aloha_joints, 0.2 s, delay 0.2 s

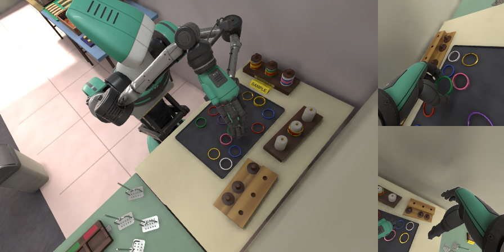R joints 133 6 -76 52 -106 102 -128, 586 -17 472, 0 0 -100, 99 -17 0, 96, tips 15 -12 123, 21 106 124, 4 106 125, -13 107 122, -28 104 102. L joints 93 56 -89 115 69 -53 27, 510 97 83, 0 -1 -100, -78 63 -1, 53, tips 15 -12 125, 21 -80 126, 4 -80 126, -13 -74 122, -28 -90 109. Torso joints 203. Base. Camera 816 -288 985, -46 26 -85, 73 66 -20
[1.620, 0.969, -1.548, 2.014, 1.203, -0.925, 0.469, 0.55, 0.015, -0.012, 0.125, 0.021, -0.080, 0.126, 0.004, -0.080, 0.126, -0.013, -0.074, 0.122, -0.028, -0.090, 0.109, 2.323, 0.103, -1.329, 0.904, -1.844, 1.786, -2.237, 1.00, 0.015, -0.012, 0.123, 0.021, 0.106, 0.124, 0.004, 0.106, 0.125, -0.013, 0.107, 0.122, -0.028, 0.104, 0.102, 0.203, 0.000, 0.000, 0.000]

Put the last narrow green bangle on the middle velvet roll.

[1.662, 0.948, -1.507, 1.700, 1.471, -0.922, 0.095, 0.40, 0.015, -0.016, 0.124, 0.021, -0.077, 0.126, 0.004, -0.079, 0.125, -0.013, -0.075, 0.122, -0.027, -0.090, 0.109, 2.321, 0.104, -1.329, 0.906, -1.844, 1.786, -2.237, 1.00, 0.015, -0.012, 0.123, 0.021, 0.106, 0.124, 0.004, 0.106, 0.125, -0.013, 0.107, 0.122, -0.028, 0.104, 0.102, 0.203, 0.000, 0.000, 0.000]
